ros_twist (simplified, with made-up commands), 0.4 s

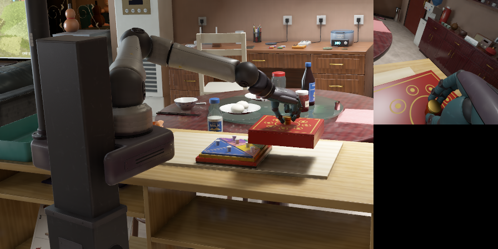R 665 -153 160, 34 4 -94, 70 -68 22, 18, tips 14 29 124, 24 62 126, 6 63 125, -10 41 57, -21 41 51. Base. Camera -996 -1000 639, 77 58 -26, 59 -80 -5

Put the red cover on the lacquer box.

twist: {linear: {x: -0.055, y: 0.259, z: -0.003}, angular: {x: 0.00, y: 0.00, z: 0.00}}
gripper: {position: 0.003}
thumb: {thumb_x: 0.000, thumb_y: 0.000, thumb_z: 0.000}
index: {index_x: 0.000, index_y: 0.000, index_z: 0.000}
middle: {middle_x: 0.000, middle_y: 0.000, middle_z: 0.000}
ring: {ring_x: 0.000, ring_y: 0.003, ring_z: -0.001}
little: {little_x: 0.000, little_y: 0.000, little_z: 0.000}
cmd_vel: {linear: {x: 0.000, y: 0.000}, angular: {z: 0.000}}
